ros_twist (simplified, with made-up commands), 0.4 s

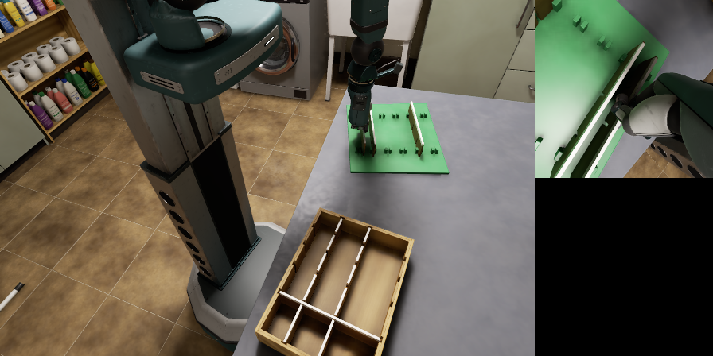R 280 326 43, -24 51 -82, 24 -79 -56, 0, tips 38 73 101, 20 55 126, 5 40 64. Base. Camera 557 -426 671, -45 51 -73, 82 56 -11

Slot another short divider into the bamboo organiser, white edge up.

twist: {linear: {x: 0.000, y: 0.000, z: 0.000}, angular: {x: 0.00, y: 0.00, z: 0.00}}
gripper: {position: 0.000}
thumb: {thumb_x: -0.012, thumb_y: -0.005, thumb_z: 0.005}
index: {index_x: 0.003, index_y: -0.009, index_z: -0.003}
middle: {middle_x: 0.000, middle_y: 0.000, middle_z: 0.000}
cmd_vel: {linear: {x: 0.000, y: 0.000}, angular: {z: 0.000}}
